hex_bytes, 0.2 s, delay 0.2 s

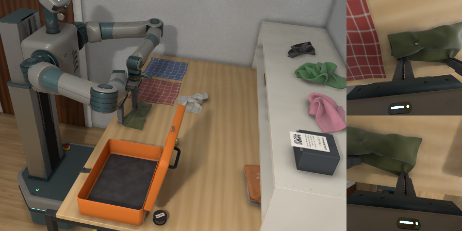R -207 1054 1438, 0 100 1, -18 1 -98, 3. L -148 1054 1593, 0 100 0, -18 0 -98, 4. Base. Camera 1068, 4 57 82, 100 -6 0

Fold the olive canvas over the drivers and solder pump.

80080080D800800800F5880180080D800800800F47800800800
